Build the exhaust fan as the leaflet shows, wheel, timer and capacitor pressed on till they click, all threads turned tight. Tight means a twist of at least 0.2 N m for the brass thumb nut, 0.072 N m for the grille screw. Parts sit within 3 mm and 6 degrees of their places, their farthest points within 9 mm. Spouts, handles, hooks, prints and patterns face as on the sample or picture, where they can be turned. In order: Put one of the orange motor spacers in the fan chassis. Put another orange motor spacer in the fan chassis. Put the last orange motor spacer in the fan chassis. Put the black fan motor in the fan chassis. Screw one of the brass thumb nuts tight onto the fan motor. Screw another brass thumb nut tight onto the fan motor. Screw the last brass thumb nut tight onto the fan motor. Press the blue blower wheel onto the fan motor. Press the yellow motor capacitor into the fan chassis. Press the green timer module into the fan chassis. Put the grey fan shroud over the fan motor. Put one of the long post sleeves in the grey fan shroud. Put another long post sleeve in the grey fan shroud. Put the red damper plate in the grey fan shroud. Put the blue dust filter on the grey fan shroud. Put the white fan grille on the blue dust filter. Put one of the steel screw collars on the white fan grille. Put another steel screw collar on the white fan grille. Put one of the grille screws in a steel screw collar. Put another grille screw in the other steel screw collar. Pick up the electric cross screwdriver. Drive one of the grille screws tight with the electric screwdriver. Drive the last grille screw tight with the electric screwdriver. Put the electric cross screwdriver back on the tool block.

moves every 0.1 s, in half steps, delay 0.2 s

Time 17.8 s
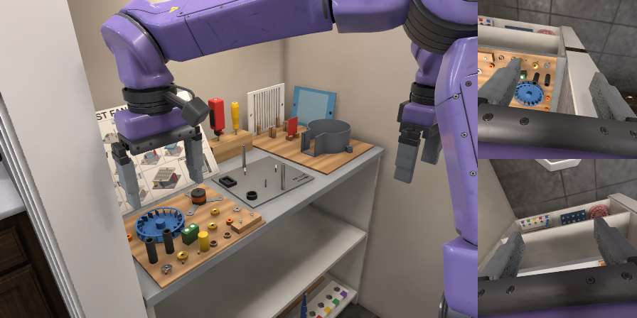C526 R578576383500600500423500436094e651516425 L468565354500600500423500436094e546501326

hold
R500496500 L500496500
R500484500e500484500 L500484500e500484500
R500466500e500466500 L500466500e500466500
R500446500e501450498 L500446500e501450498
R501436498e501442498 L501434498e500444497
R501434498e501442498 L501434498e500442497
R500438500e501442498 L500438500e501442498
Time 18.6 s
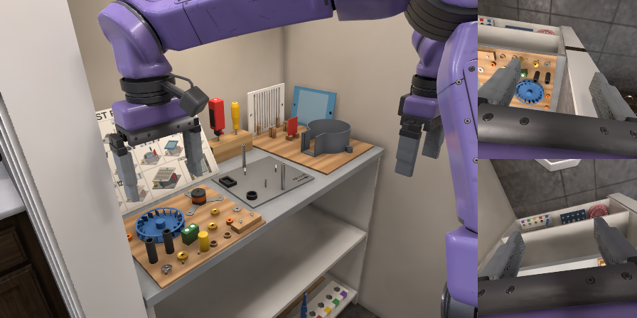C526 R578572383500600500423500436094e651512425 L468561354500600500423500436094e546497326

R500442500e500442500 L500442500e500444500
R500444500e500444500 L500444500e500444500
R500446500e500444500 L500446500e500444500
R500446500e500444500 L500446500e500444500
R500454500e498446503 L500454500e500446503
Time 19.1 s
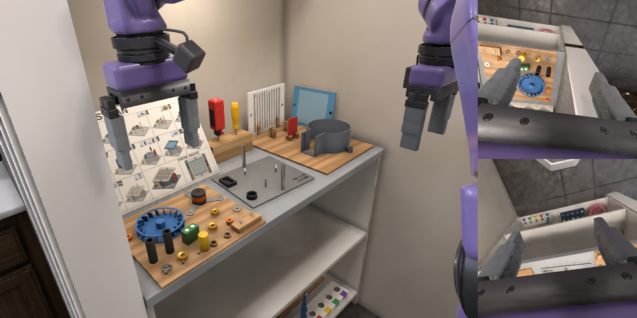C526 R578559383500600500423500437094e651501425 L468548354500600500423500436094e547485325

R500468500e498458503 L500468500e499456504
hold
hold
hold
hold
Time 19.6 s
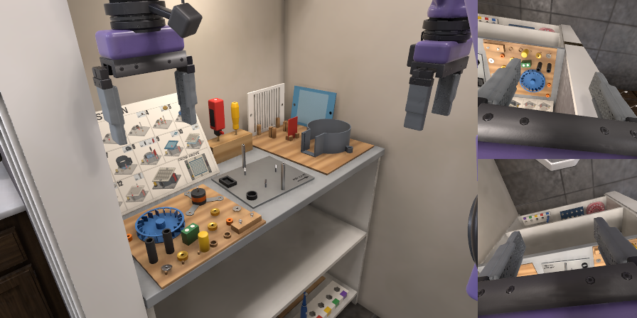C526 R578551383500600500423500436094e651491425 L468540354500600500423500436094e546476326

hold
L502502501
L504518508497498498500e491502499
L509548519491496496500e480502498
L517582534486494495500e463504496
L527610551483494496500e452506495
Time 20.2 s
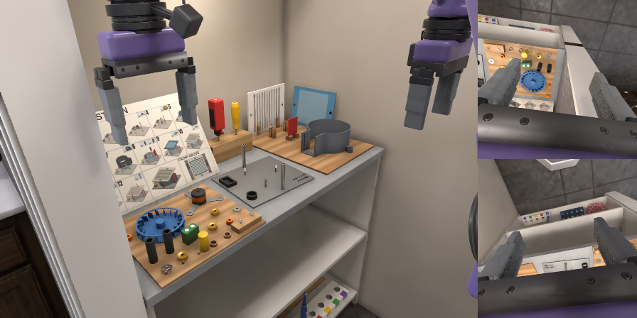C526 R578551383500600500423500436094e651491425 L468541354501600499423500436094e546475326

L542626569485496497500e441510493
L557628585490500500500e434512490
L571618600498502503500e432514488
L580600608507504505500e434516485
L583576608514506505500e442516485
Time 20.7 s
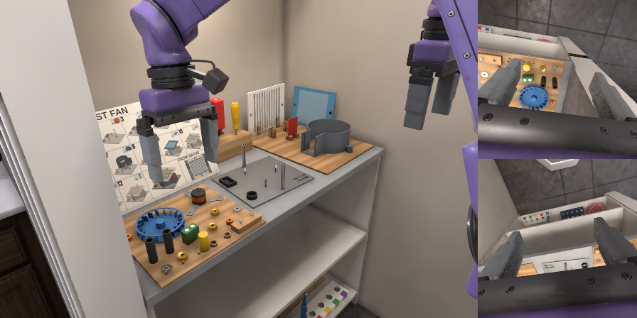C526 R578551383500600500423500436094e651491425 L475564366503599489425495434094e537477325

L577550599519506504500e450514484
L562528578519504504500e463510486
L542514552e476506488
L520504527509502501500e487504494
hold
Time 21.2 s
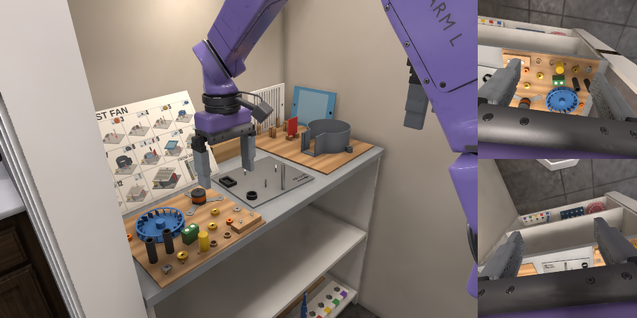C526 R578551383500600500423500436094e651491425 L490577385500600497423498436094e526480323

hold
L500500500
hold
hold
R499500502
R490502507502502504500
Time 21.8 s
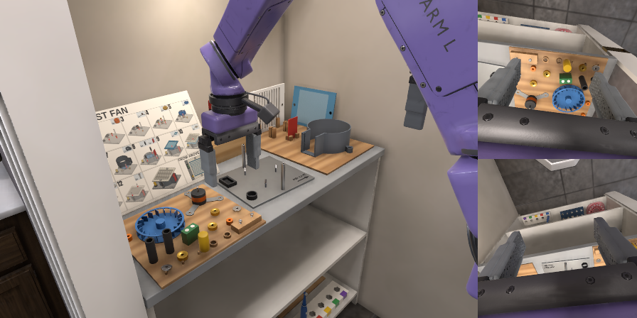C526 R578551383500600500423500436094e651491425 L492577387500600500423500437094e524480322

R476506517505504511500
R457510529509506519500e498494496
R438512542513508526500e499492494
R422510555517508534500e499490492
R405508568521510542500e498490489
R393502578524508549500e498488489
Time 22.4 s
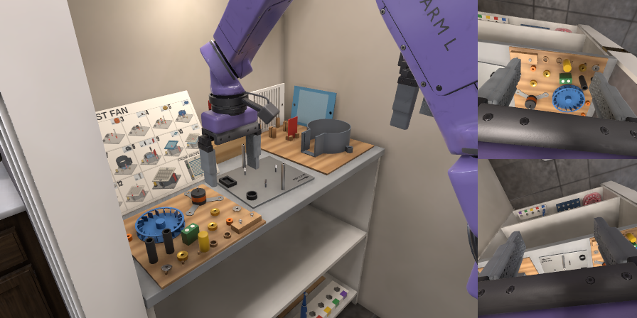C526 R573552387492600504421496439094e650491425 L492577387500600500423500437094e524480322

R384496587525506555500e499486487
R379488593526502560500e499486487
R378478595525498565500e500484486
R379470591524494566500e497484483
R383462579521490567500e494482481
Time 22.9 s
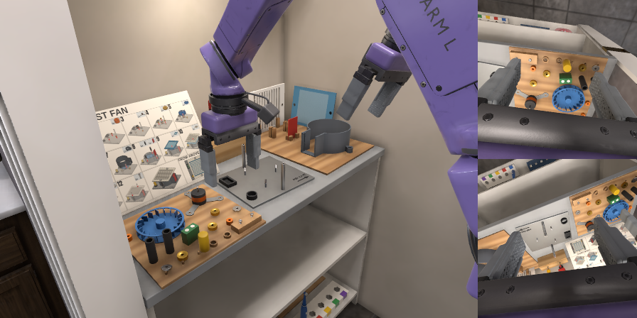C526 R552553402462590520422480441094e649488422 L492577387500600500423500437094e524480322

R389460563514484566500e488482479
R399464541505480562500e482482477
R414478517493472551500e476482475
R436498496484466536500e471482475
R461522482480462518500e469482475
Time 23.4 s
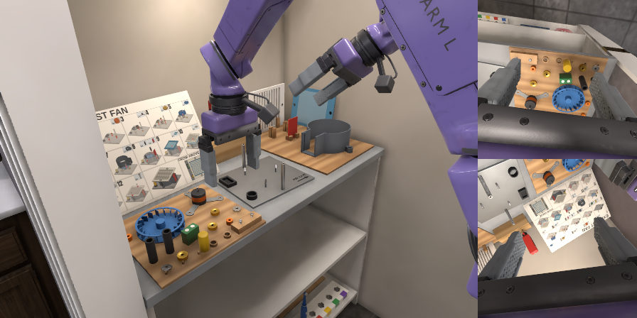C526 R529547417426562526440456433094e647485419 L492577387500600500423500437094e524480322

R489546475477460498500
R517570476475460480500e470486476
R546586484475464463500e471488475
R573598498478472448500e473488473
R597602512485482435500e473484469
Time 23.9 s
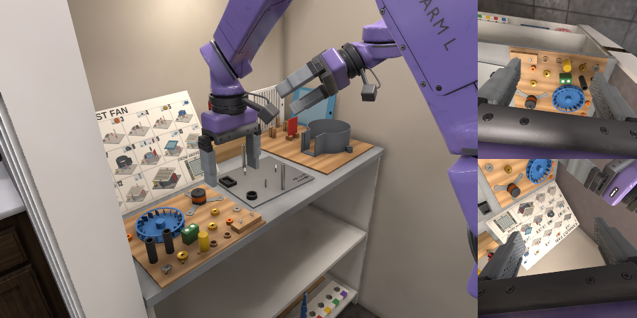C526 R521551415416554498464441428094e641481414 L492577387500600500423500437094e524480322

R614596530492490428500e474484467
R626584543498500423500e477484467
R631570557506508423500e479486468
R631552568512514425500e480486469
R625536572514518432500e482488470
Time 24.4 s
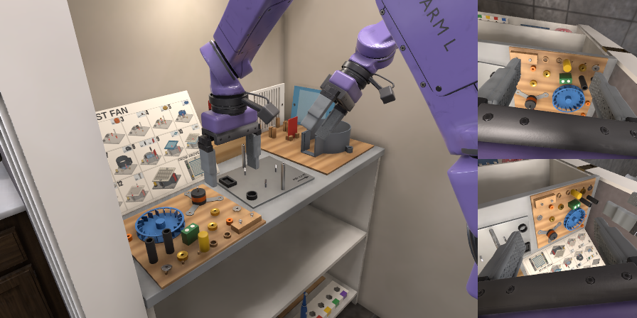C526 R539570417445581481451450429094e636479408 L492577387500600500423500437094e524480322

R614522571519518440500e483490473
R600510564519518450500e485492477
R582502554517516458500e488492482
R561498541515514469500e490494486
R539496528509510480500
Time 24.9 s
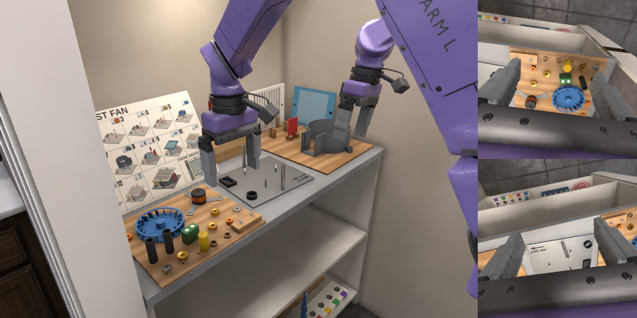C526 R563578430485599493428485432094e633477403 L492577387500600500423500437094e524480322

R521498515
R508498506
hold
hold
hold
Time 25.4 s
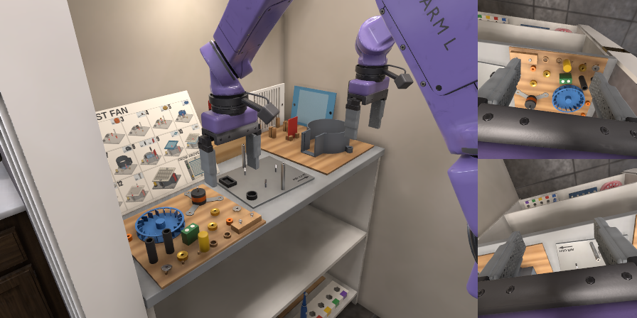C526 R571578436500600500423500437094e632476401 L492577387500600500423500437094e524480322

B503500494
B508500484
B515500470
R501502506 L500502507 B522499458
L501502508 B528499446
B532498438
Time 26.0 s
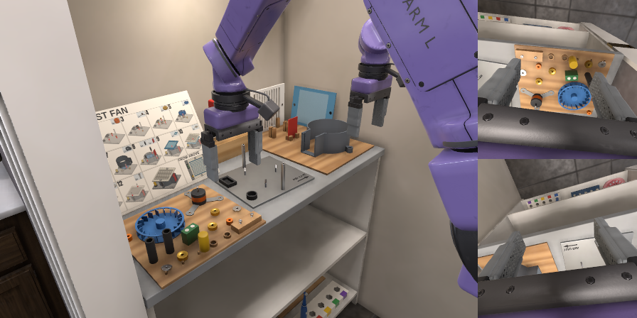C526 R575577439500600500420500440094e634476403 L493577394500600500420500440094e523480328

R502502504 L504500505 B536498431
B539497425
B541497422
B541497421
B540497424
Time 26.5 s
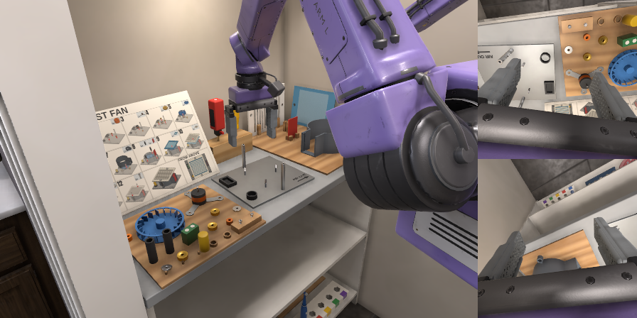C526 R594577460500600500408500460094e644476410 L504577435500600500408500460094e518480363

B538497426
R502498497 B535497432
B532498440
L500498497 B527498450
B521499461
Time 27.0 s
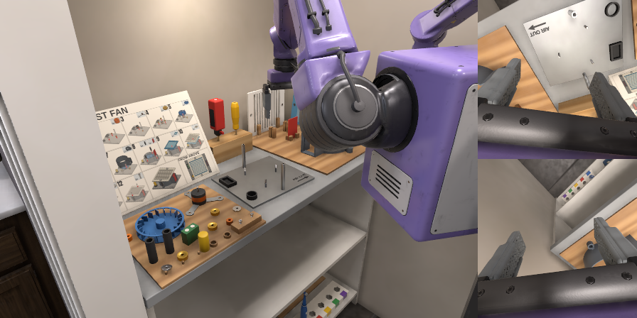C526 R624578478500600500401500487094e657476416 L530577478500600500401500487094e524480405

R497498498 B514499472
L496498495 B508499485
R493496495 L495498494 B506499499
R495498497 B512500517
B525500536
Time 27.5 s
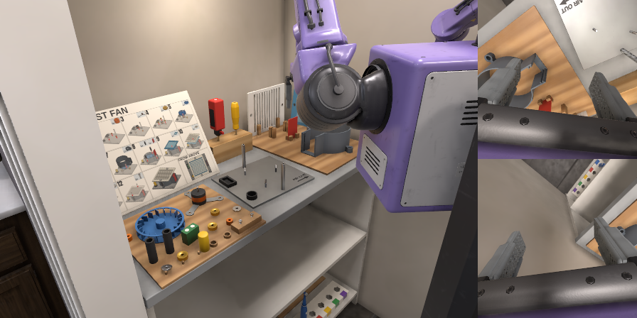C526 R639578483499600500400499500094e664476417 L546577496500600500400500500094e530480425

L494504505 B538501552
R495506514 B547502564
B551503570
R493500503 L494502501 B549503569
B543502561
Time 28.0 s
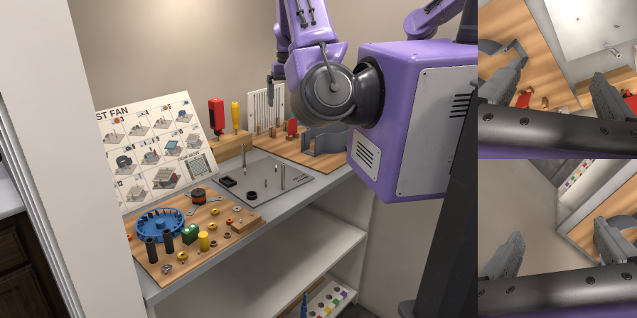C526 R622577502499600500401499487094e655476440 L529577502499600500401500487094e522480430

B533502547
R506496492 B520501530
L508496496 B508501514
R509498494 L510494497 B501500509
B499500518
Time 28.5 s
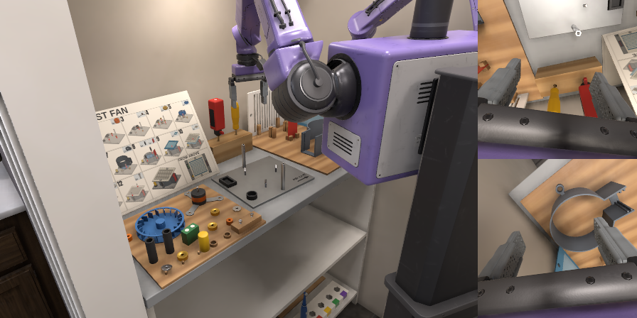C526 R593578525500600500405500468094e638476470 L501578507500600500405500468094e509480434

L501498498 B499500533
R494500501 B500500547
L490504500 B500500558
R494500501 B500500566
B500500572
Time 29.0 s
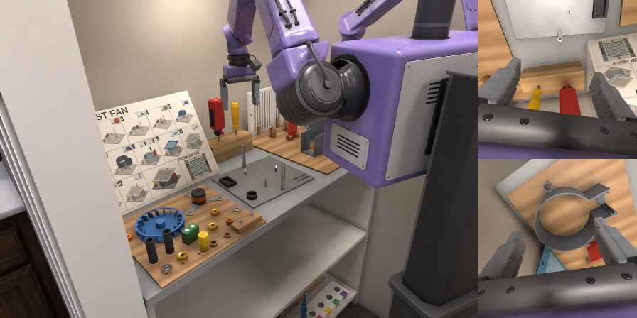C526 R583577524499600500409499460094e631476474 L493577498499600500408499460094e506480427

R501498496 B501500576
L502498497500498500500 B500500579
B500500579
B500500577
B501500572
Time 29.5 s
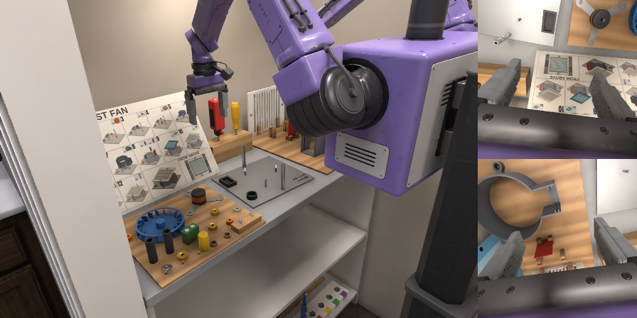C526 R550577517500600500422500437094e610476482 L470577469500600500422500437094e502480404

B500500565
B500500556
R503500502 B500500545
B500500533
L500500503500502500500 B500500520
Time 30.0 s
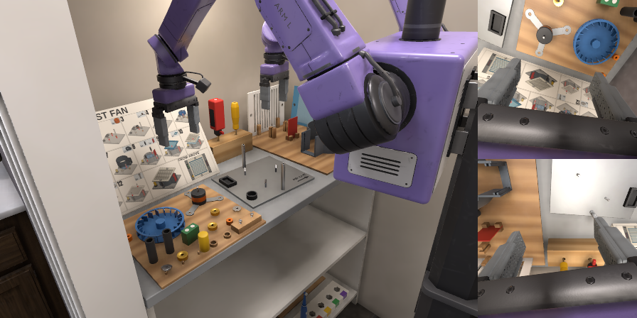C526 R521578503500600500441500420094e589476484 L456577436500600500441500419094e504480381

R503500502 L502500504 B500500508
R505500503500500500500 L501500506
hold
hold
L500500500
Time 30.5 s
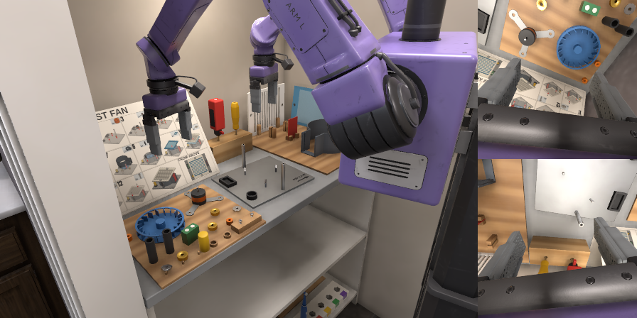C526 R515578498500600500446500416094e583476484 L454577427500600500446500416094e505480375

R498498499
hold
hold
hold
hold
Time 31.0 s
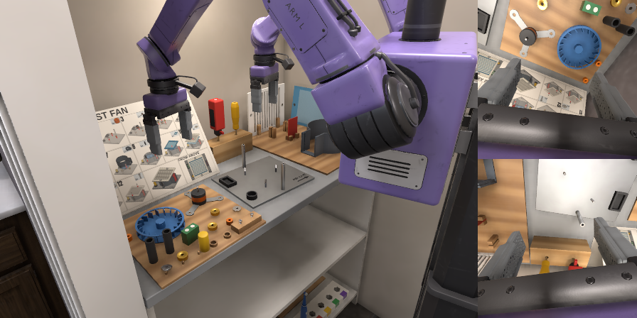C526 R515577499500600500446500416094e583476484 L454577427500600500446500416094e505480376

hold
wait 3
R512504511 L508510499500502500500
R524510525 L518522496500504500500
R545520547 L534542490500508500500
R564526565 L546558486500512500492
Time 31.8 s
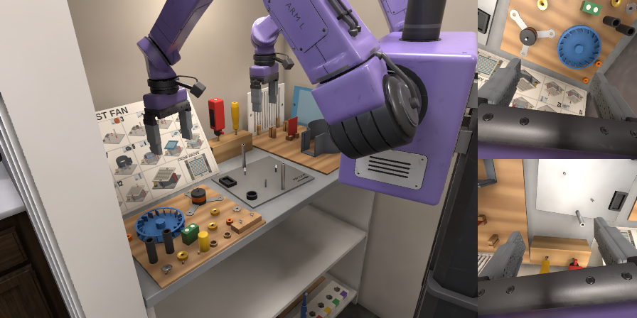C526 R515577499500600500446500416094e583476484 L454577428500600500446500416094e505480376

R583534584 L562576482500514500500
R592538595 L573588481500516500484
R599542602 L579598478500518500500
R599544602 L582602475500520500481
R594540596e550518550 L582602475500520500500
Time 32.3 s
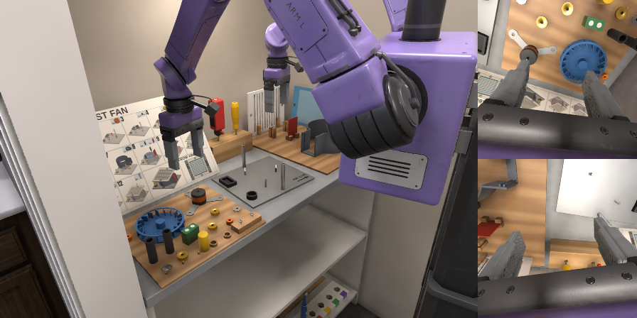C526 R527583512500600500446499416094e591476491 L463589425500600500440500420071e506480376

R585536585e546518545 L579600475500520500485
R566528566e536516536 L572590478500518500500
R548520546 L563578481500514500493
R527512527 L549558486501510498500
L534542490501508498500
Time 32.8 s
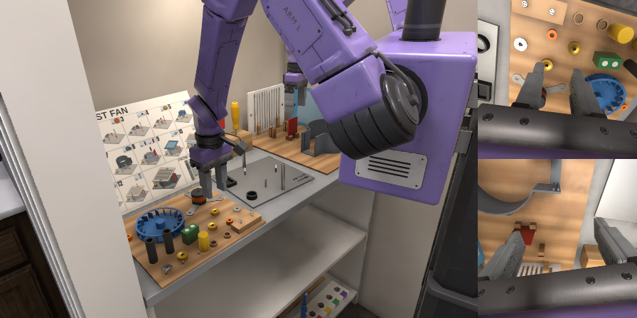C526 R545590530499600499446499416094e601479500 L479609420500600500429500429037e505483383

L520524492
hold
hold
hold
hold
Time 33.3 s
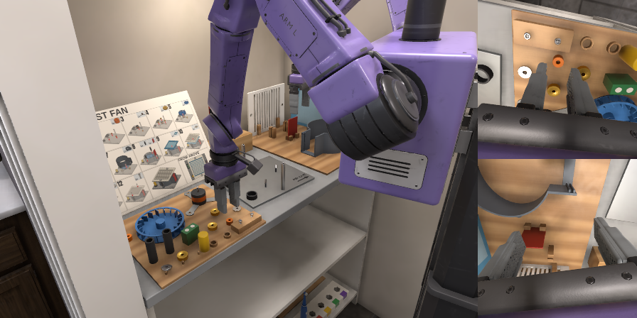C526 R549592533500600500446500416094e602480502 L486618418500600500426500433030e504486388

L501514498
L501528498
L500546497
L498552499
L501550498
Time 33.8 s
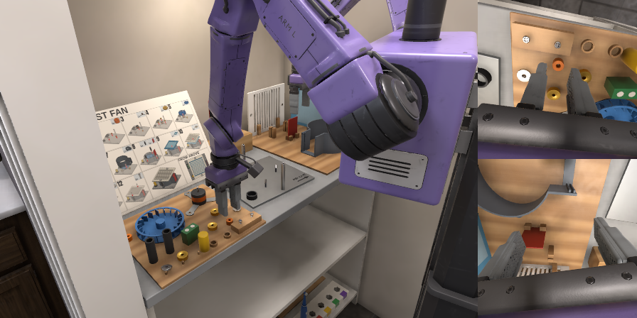C526 R549592533500600500446500416094e602480502 L486620418500600500426500433030e504488389

L501540498
L501526498
L500512500
hold
L500500500499500502470
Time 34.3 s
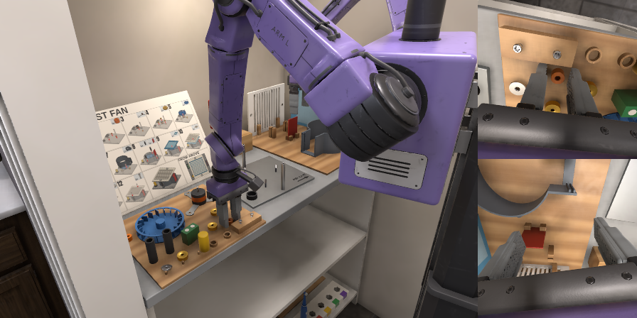C526 R549592533500600500446500416094e602480502 L486629418500600500426500433030e501494395

hold
hold
L500500500500500500500
hold
hold
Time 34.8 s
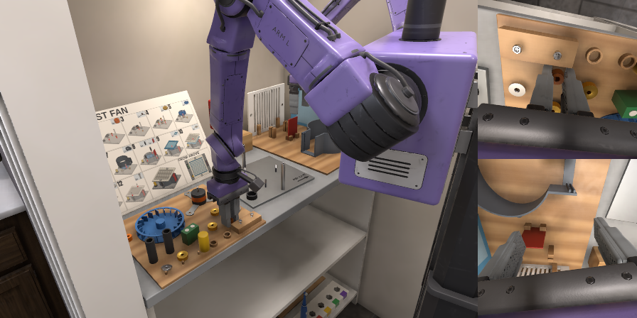C526 R549592533500600500446500416094e602480502 L486629418500600500426499433017e501494396

hold
Le486502485
Le474504474
Le465506463
Le460508457
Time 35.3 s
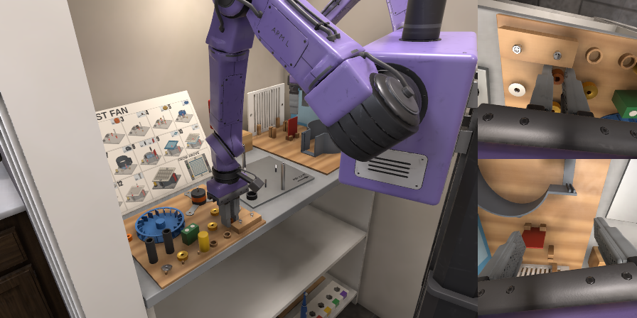C526 R549592533500600500446500416094e602480502 L486629418500600500426500433017e501494395

Le454512450
Le449518441
Le443526432
Le438536422
Le433548411
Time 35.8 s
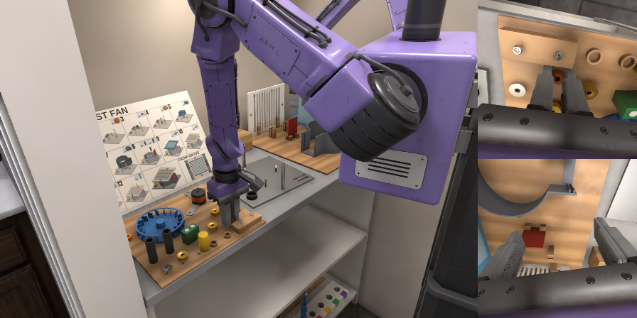C526 R549592533500600500446500416094e602480502 L486629418500600500426500433017e492496387

Le433562401
Le435576395
Le442588395
Le451598399
L497496500e463598407
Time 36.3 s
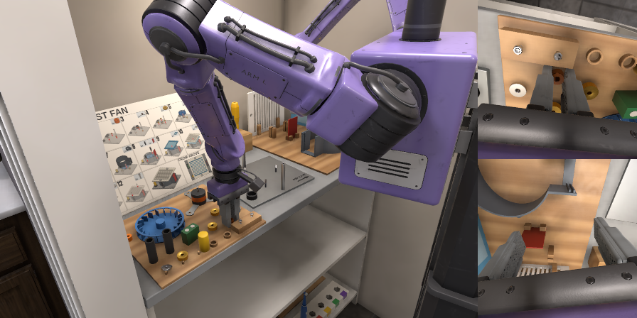C526 R549592533500600500446500416094e602480502 L487629418500600499426500433017e479506369

L497484500e479568426
L500468503
L513458524
L527454551
L546464584e507476583
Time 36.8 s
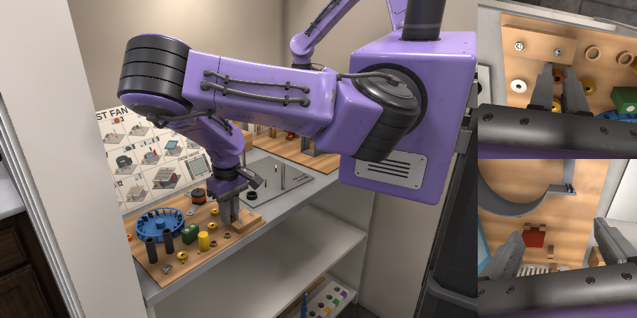C526 R548592533500600500446500416094e602480502 L486626418500600500426500433017e472522352

R500500503 L559476611500498500500e510486613
L567484626e516498626
L573488633e524506632
L574490634e533510629
L574490634e541514625
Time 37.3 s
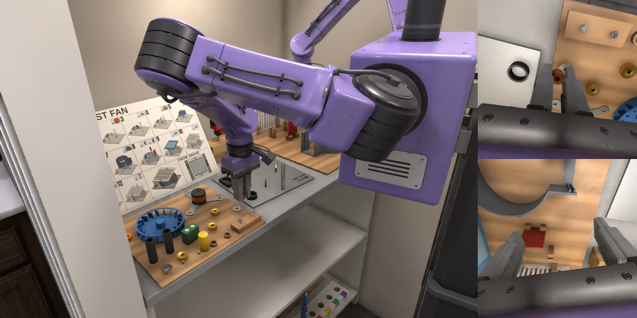C526 R549592533500600500446500416094e602480502 L496620436499600499426499432017e474518368

L574490634e549518621
L573490635e555524615
L573490635e563528611
L573492633e567534602
L567492624503498500500e567542592
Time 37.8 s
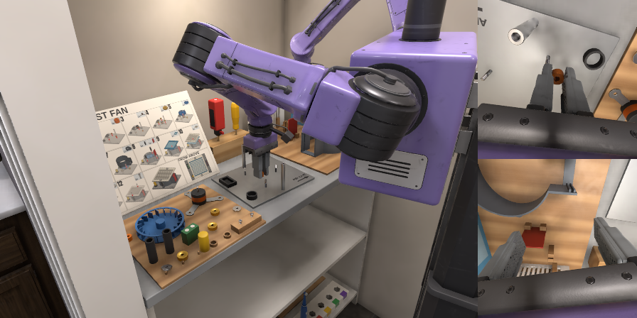C526 R549592533500600500446500416094e602480502 L510618463500600499426499432017e482521393

L558498608e563544577
L542510576e548542556
L524522546
L509522521
hold
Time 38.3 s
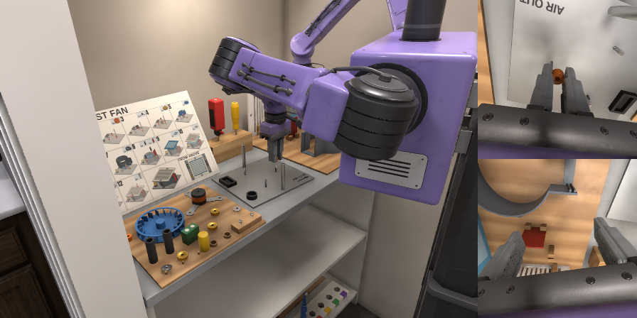C526 R549592534500600500446500416094e602480502 L522618484500600499427499432017e495529411

hold
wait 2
L498502499
L497506498
L497508498
hold
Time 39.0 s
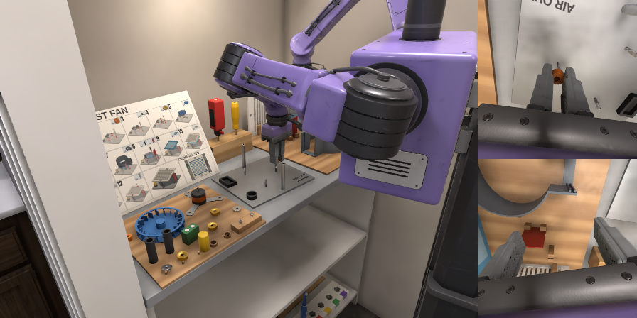C526 R549592533500600500446500416094e602480502 L523620486500600500427500432017e497531413

L498506499
L500508500
L500512500
L500514500
L500514500
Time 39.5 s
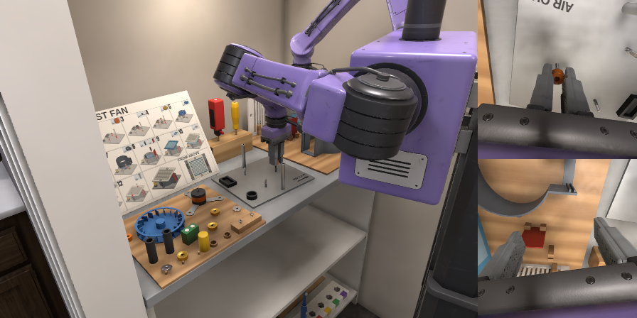C526 R549592533500600500446500416094e602480502 L522622485500600500427500432017e497532413

L500514500
L501514498
L500516500
L500516500
L500516500
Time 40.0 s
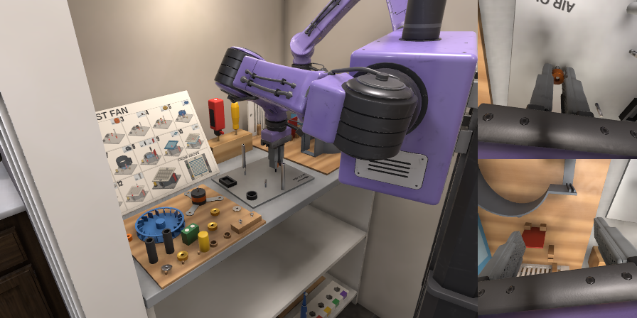C526 R549592533500600500446500416094e602480502 L522625486500600500427500432017e498534414

L500516500
L500514500
L500514500
hold
hold
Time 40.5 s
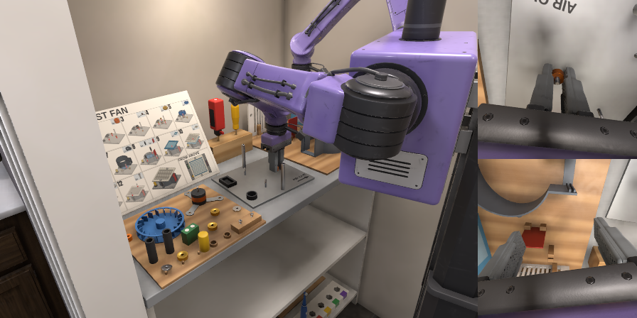C526 R549592533500600500446500416094e602480502 L522628486500600500427500432017e498535414

hold
hold
L500500500500500500511
hold
hold
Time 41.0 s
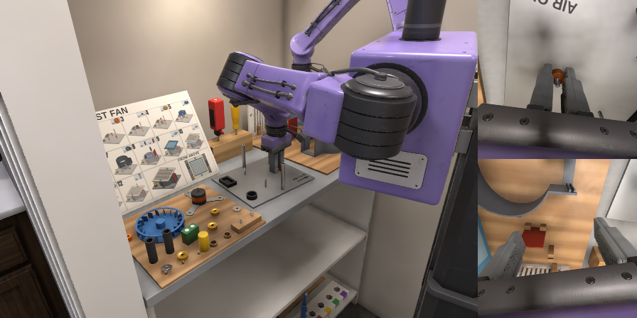C526 R549592533500600500446500416094e602480502 L522629486500600500427500432019e499536415

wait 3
L498488499
L498472499e491488491
L500450500
L500432500
L500420500
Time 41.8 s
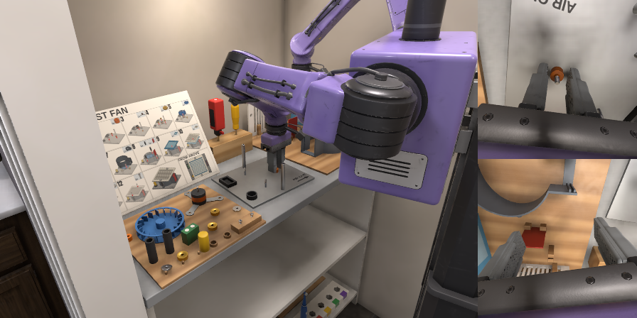C526 R549592534500600500446500416094e602480502 L522627485500600500427500432028e498535414

L501420498500500500503
L501434498e495464489
L501452498e496478492
L500470500
hold
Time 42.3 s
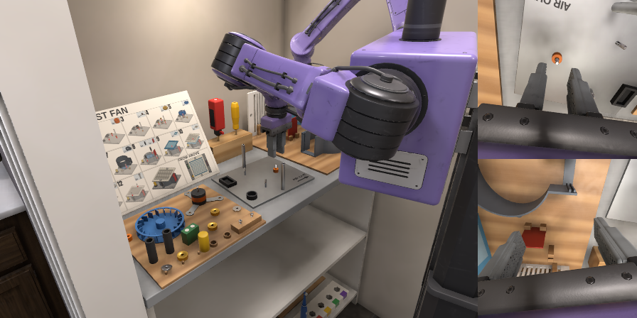C526 R549592533500600500446500416094e602480502 L522612485500600500427500432031e497527412

L500494500
hold
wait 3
L496502499
L478504497498502499500
L442512488496502499500e486500488
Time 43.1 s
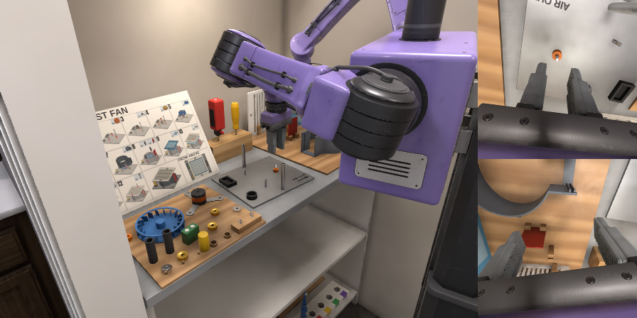C526 R549592533500600500446500416094e602480502 L522610486500600500427500432031e497525411

L397520476494504498500e475500477
L347526460492506497500e466494466
L304530441492506497500e455496453
L268532419493508495500e449496441
L244530391495508497500e444496431
